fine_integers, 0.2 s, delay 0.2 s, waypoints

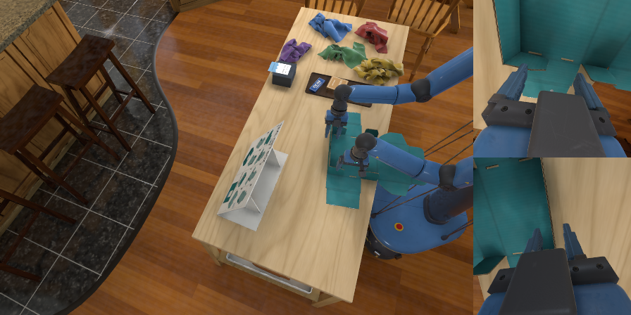R 582 -48 86, -1 34 -94, 100 4 0, 40. L 494 120 83, 2 0 -100, -100 -3 -2, 88. Base. Camera 769 807 1296, 17 -47 -87, -97 -22 -7
58152,-4772,8584,-19897,-20655,-3493,4044,49418,11971,8314,-22430,21846,-227,8812,0,0,0

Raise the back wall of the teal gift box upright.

58235,-4068,6552,-19945,-20665,-3558,44,49357,12022,7841,-22514,21911,-48,8839,-8,-28,-12
